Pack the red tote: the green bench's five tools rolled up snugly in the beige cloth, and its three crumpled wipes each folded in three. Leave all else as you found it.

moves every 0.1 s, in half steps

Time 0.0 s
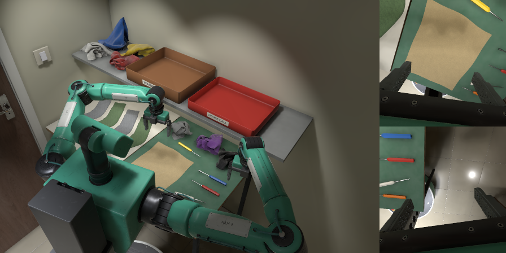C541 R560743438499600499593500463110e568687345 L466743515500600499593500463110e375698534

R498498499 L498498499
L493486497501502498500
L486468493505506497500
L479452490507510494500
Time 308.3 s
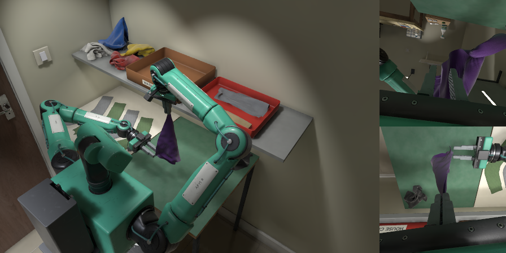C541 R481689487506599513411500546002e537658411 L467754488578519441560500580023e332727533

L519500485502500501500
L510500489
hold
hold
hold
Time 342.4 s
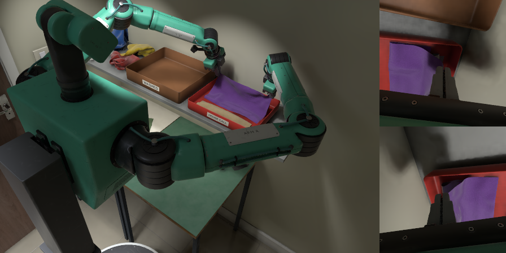C541 R592679507518592535442539428002e577630393 L538679550528592527554461575002e434599523

hold
hold
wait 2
R496506499501500498500 L499506502
R496514501503500497500 L499514504501500498500
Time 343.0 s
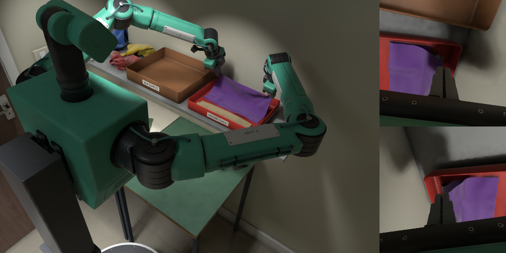C541 R592680507519592535442539429002e577631393 L538680551528592527554461575002e434600523

R498514499 L499514502503500497500
R495508497503500497500 L496508499503500497500
R489502490 L489502490503500497500
R483498481503500497500e503496485 L484498483503498497500e493498504
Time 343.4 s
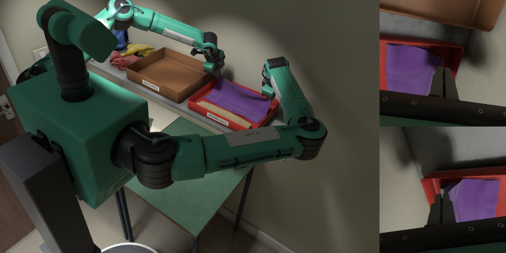C541 R592683506520591537443542429002e578632391 L538683550530591530553458574002e434599523

R478498478505500497500 L478498478505498497500e490500509
R478500476503500495500 L478500476e490502509
R480504478501500496500 L480504478504500499500e493500504
R483506479501502496500 L481506480504500499500e493504506
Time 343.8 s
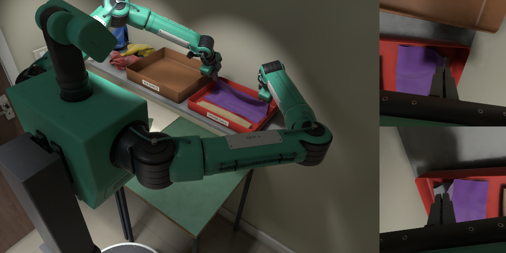C541 R588683501523589539444545431002e579631385 L534683546531589533552455573002e430597524

R483508481501502496500 L483508479504500499500e492508508
R481508482503500495500 L483508481504500499500e494510508
R481512482 L481512482506500499500e499504502
R483514481501500498500 L481514482506500499500e504502499
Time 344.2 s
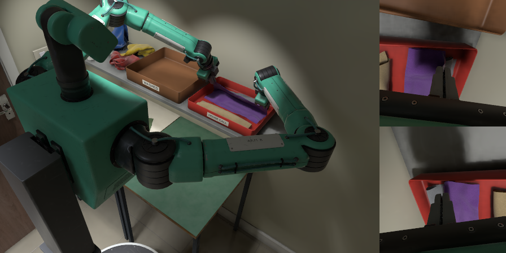C541 R585686497526588541445548432002e579632381 L531686542532588536552452571002e428597525

R486514483501500496500 L486516483504500499500e503510503
R489516486501500496500 L489518486504500499500e502520508
R489518490501500498500 L488518491e500524510
R488518493500500498500 L488518493e502522508
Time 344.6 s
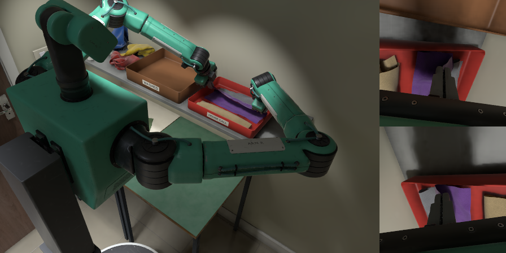C541 R583690494528587542446550432002e580634378 L529690539532586538551450570002e428599526

R490518492 L490518492500500502500e505520505
R490516492500500498500 L492516492
R492514494 L494516493
R495512495500500498500 L495514495
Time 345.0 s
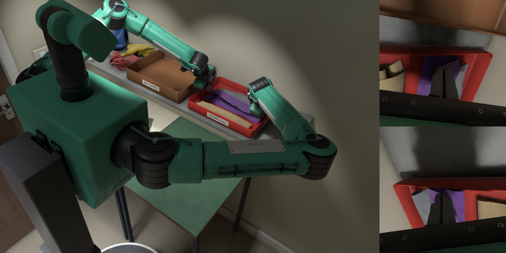C541 R581694493529587541446550432002e580635378 L528694537531587539552450570002e428602527

R497508497 L495508497502500500500
R496502499
hold
hold
hold
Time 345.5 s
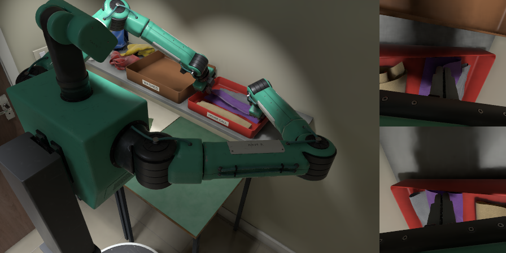C541 R581695492529587541447550432002e580636378 L528695537531586539552450569002e429602527

R495500497 L493502497
R495504495500500498500 L493506496
R493508496 L492510494500500502500
R492510494498500499500 L492510494
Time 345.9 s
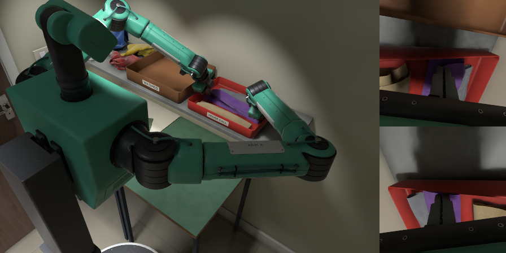C541 R581697491530587540447550432002e580636377 L527697536531587539552450569002e429603527

R492510494 L493508496502500501500
R493508496500500498500 L495506495
L495504497
L496500499
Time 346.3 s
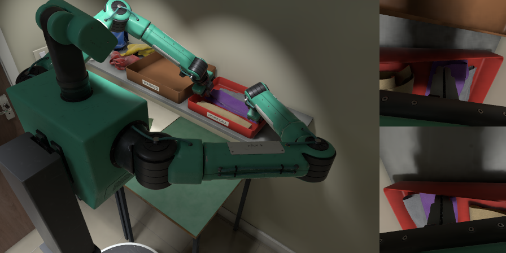C541 R580699491530587540447550431002e580637377 L527699535530587540553450569002e430603527

hold
hold
R496498499500500500510 L496496499500500500510
R496498499500500500508 L496498499500500500508
hold
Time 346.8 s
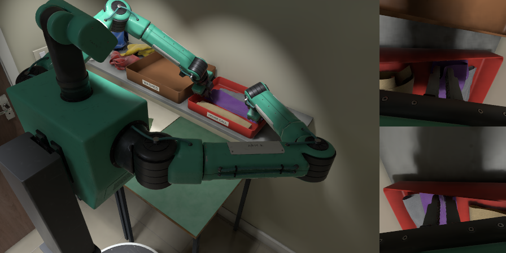C541 R580699491530587540447550431009e580637377 L527699535530587540553450569010e430603527

hold
R498498499498500500507 L496498499498500500506
R495498497493500504500 L495498497493500506500
R493496496488500509500 L493498496488500509500
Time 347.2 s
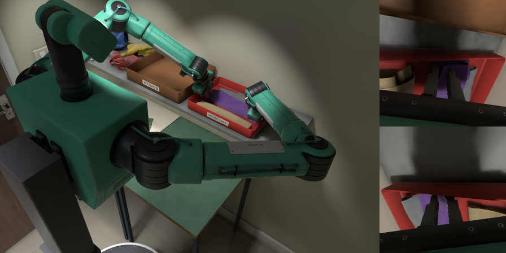C541 R580699490528589537446546430016e580637378 L526698535527589537554454570016e430604527

R491498496484500512500 L492500494484500512500
R490500494483500514500 L490500492482500512500
R489500490483500514500 L489502490480500513500
R489500488483498514500 L489502490481500515500
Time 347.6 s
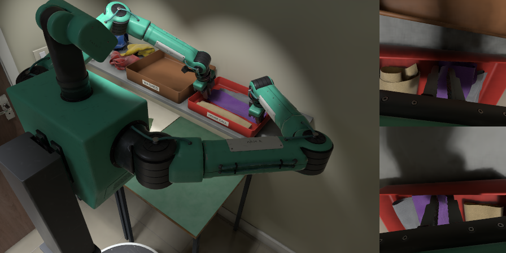C541 R579699489519595525442531425016e579636382 L525699533518595524558470576016e430607528

R489500490482498512500 L491500490483500514500
R490500492484500512500 L491500490486500511500
R490498492488500509500 L490498492489500507500
R490490492493500504500 L490492492493500504500
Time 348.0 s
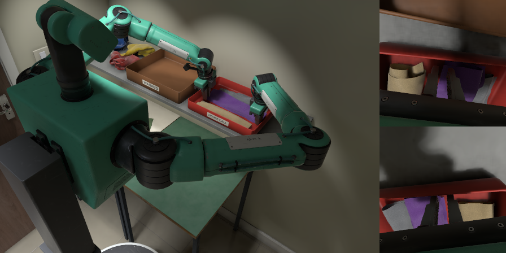C541 R577699487511598514441518422016e579635385 L524699532511598515560482578016e430610529

R492480494 L492480494
R492470494502502501500 L492472494500500498500
R492466494508502506500 L490466492496500491500
R490462492512500509500 L489462488494500485500
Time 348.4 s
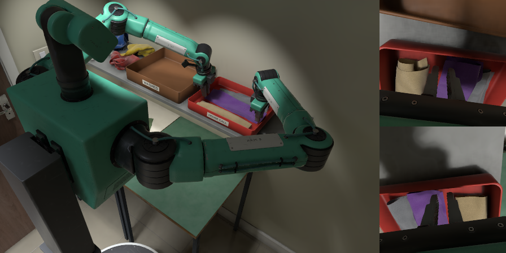C541 R576693486508598517439518423016e579633383 L523693530515598512559481579016e427608530

R488456493517500512500 L487454489493498481500e458478514
R486448493520502514500 L487448487491498478500
R486444491520502516500e503494458 L486444485490498476500
R486442491522502515500e501490463 L486444483490498476500
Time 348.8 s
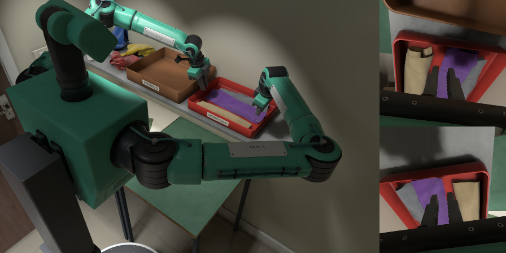C541 R574682484497595532436523427016e580632374 L521682527531595506554477581016e416602534

R486440491522502515500 L486440483490498474500
R486442491520500516500 L484444485490498476500
R488444491520500516500 L487446487491500478500
R488452493518502514500 L489452488491500479500
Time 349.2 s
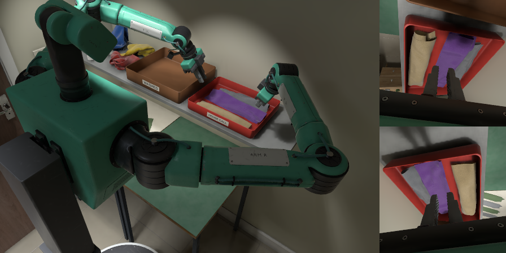C541 R572670482487588546432526431016e580632364 L518670524548588500549473583016e403600537

R490458494515502511500 L489458488492498481500
R493470496510500508500 L490472492495498487500
R495486497505500503500 L493486497
hold
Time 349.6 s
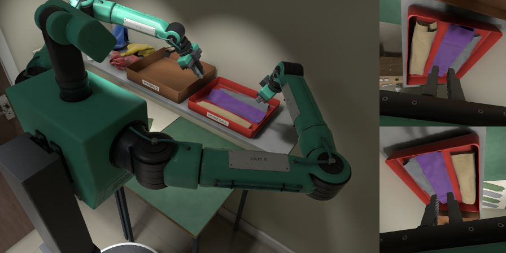C541 R571665481483584552431527433016e580632360 L517665523554584498546472584016e397600538

hold
L498500499
hold
L495498497
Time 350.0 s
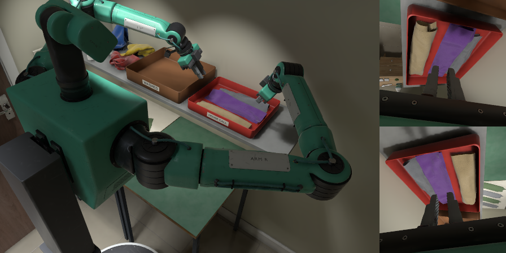C541 R571666482483584552431527433016e580632360 L517666523554584498546472584016e397600538

L495498497
R496496499
hold
hold
hold
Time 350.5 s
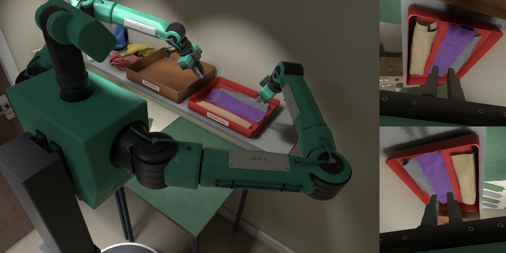C541 R571665481483584552431527433016e580632360 L517666522554584498546472584016e397600538

R482494494505504505500 L482496492495496495500
R466492487509508512500 L466494485491492488503
R457488481512510516500 L453490482490490484500e446502507
R452486480514512517503 L448488481488488482500e440502506
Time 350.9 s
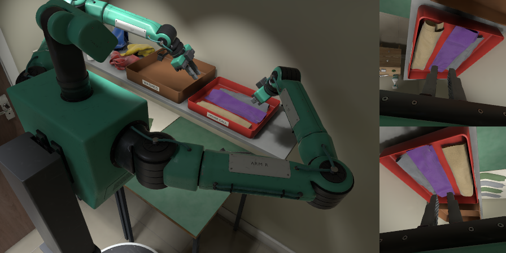C541 R564664479479578559424525440016e579633355 L510664520562579496538474589019e388600539

R452484478517514519500 L445490478486488483500e433508505
R450486479517514519503 L444490478485486481500
R447486477517514521500 L442488479485484479500
R445484478518514523500 L437488478482486477503
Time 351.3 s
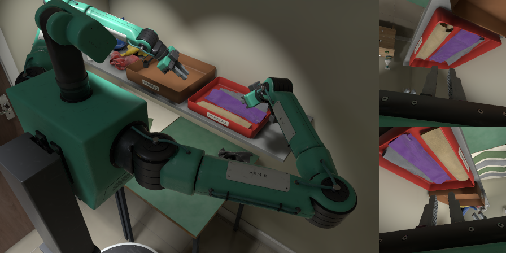C541 R554661474476567571415520452020e577635344 L498662515573568496524480595019e372602540

R443484476518514523500 L434490474482486477500
R443482476520516522500 L435488476483484479503
R445484476518516523503 L439488477485484479500
R449486475517514521500 L444490478485486479500
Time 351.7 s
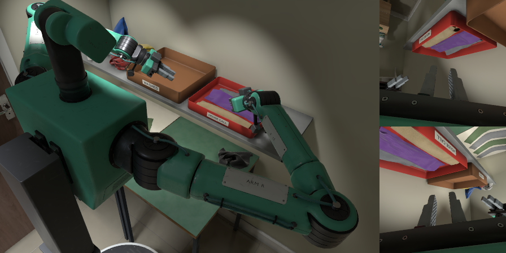C541 R542658469475552582407510465023e573636333 L485660510584554497510489599022e353613539

R454488478517512519500 L446490480485488481500
R459488481514512517500 L450488481488488482500e436542482
R463488482512510516500e491494478 L455490484488488484500
R467490483511508514500 L462492486489490486500
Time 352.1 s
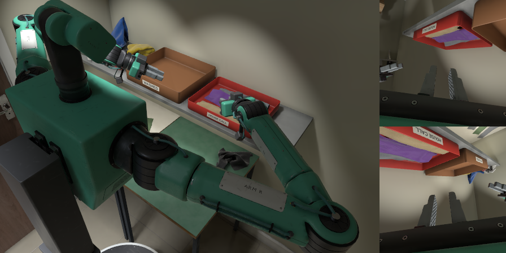C541 R534655465476540589404501474023e570636326 L474657506590543501500498600022e338623535

R479492490 L478496493
hold
R502500500500500500500 L502498500
R502500500
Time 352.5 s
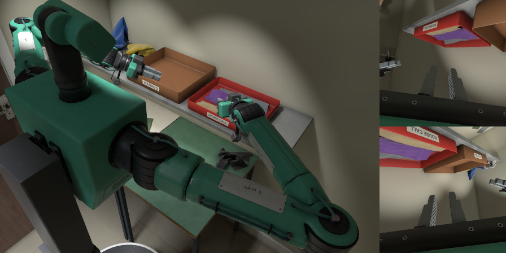C541 R532655464477538590403500475023e569635325 L473657506591541501499500600022e335626534

hold
hold
hold
R497498497 L497498497
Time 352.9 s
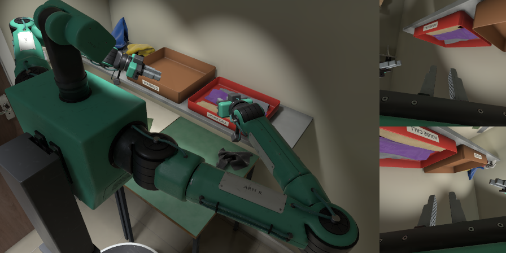C541 R532655464477538590403500475023e569635324 L473657506591541501499500600022e335626534

hold
hold
hold
L498500499
R495504497 L498506499
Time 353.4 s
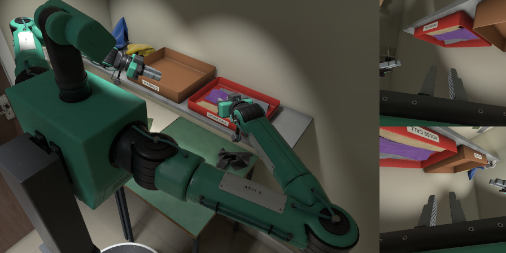C541 R532655464477538590403500475023e569635324 L473657506591541501499500600022e335626534

R497512497e500514502 L498512499e502516501
R498518499e500524502 L497518497e500522500
R498524499e503530503 L498524499e502526500
R498528499e501534504 L500530498e502532501
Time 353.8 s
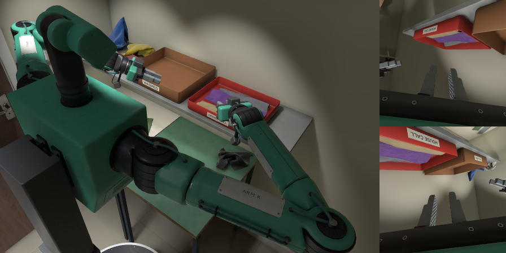C541 R532659464477538590403500475023e569640324 L473662506591541501499500600022e335630534

R498536499e501538504 L500536498e502538501
R498542499e501544504 L498542499e502544501
R498546499e501544504 L498546499e502546501
R498550499e500542502 L498550499e502548501
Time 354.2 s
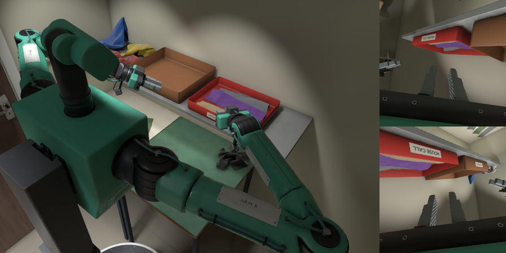C541 R532669464476538590403500475023e569649324 L473671506591541501499500600022e335640534

R498546499e500542502 L498548499e502546501
R498538499e500538502 L498536499e500538500
R498534499e501538504 L497534497e502536500
R500538498e501544504 L497540497e502542501
